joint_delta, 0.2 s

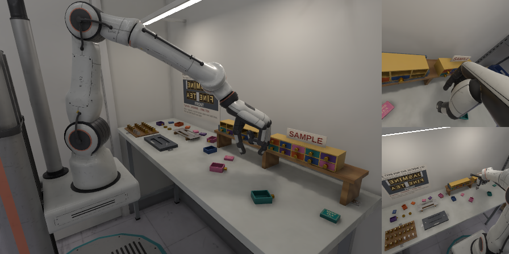R joints 34 3 118 -21 26 19, 535 -317 103, 4 4 -100, 67 -74 0, 22, tips 21 36 177, 21 97 178, 9 62 105, -14 57 94, -31 56 84. Torso joints 339. Base. Camera -42 -792 405, 54 80 -28, 82 -57 -4

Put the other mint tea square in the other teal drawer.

R550526478665477273499t500500500i500499500m500500500r500500500l500500500 B500500500
